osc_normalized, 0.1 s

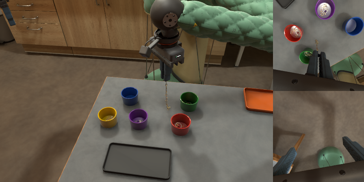R 886 50 254, 0 0 -100, 0 -100 0, 110. L 522 622 163, 0 0 -100, 0 -100 0, 6. Camera 860 1087 634, -33 -66 -68, -87 50 -7

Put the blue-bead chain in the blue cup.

[0.001, 0.002, -0.001, 0.000, 0.000, 0.000, -1.00, 0.039, -0.058, 0.108, 0.000, 0.000, 0.000, 1.00]
